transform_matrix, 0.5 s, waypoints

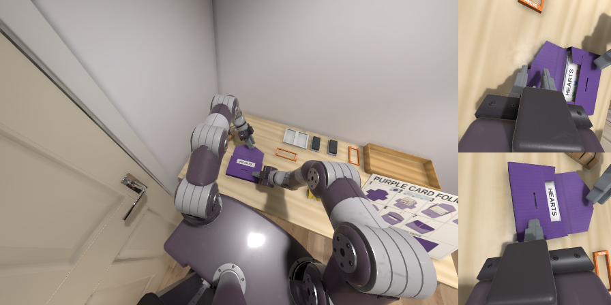R 368 122 819, 9 70 -71, 89 27 37, 0. L 524 233 822, -1 -58 -82, -94 -28 21, 30. Base. Camera 0 40 1586, 44 30 -84, 56 -83 0
right matrix: -0.453 0.887 0.086 0.368 0.665 0.271 0.696 0.122 0.594 0.373 -0.713 0.819; gripper: 0.000
left matrix: 0.348 -0.937 -0.005 0.524 -0.765 -0.281 -0.579 0.233 0.542 0.206 -0.815 0.822; gripper: 0.030
base: 0.000 0.000 0.000

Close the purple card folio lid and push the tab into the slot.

right matrix: -0.453 0.887 0.087 0.367 0.668 0.274 0.692 0.122 0.590 0.371 -0.717 0.815
left matrix: 0.317 -0.947 0.046 0.510 -0.773 -0.286 -0.567 0.228 0.550 0.144 -0.823 0.850
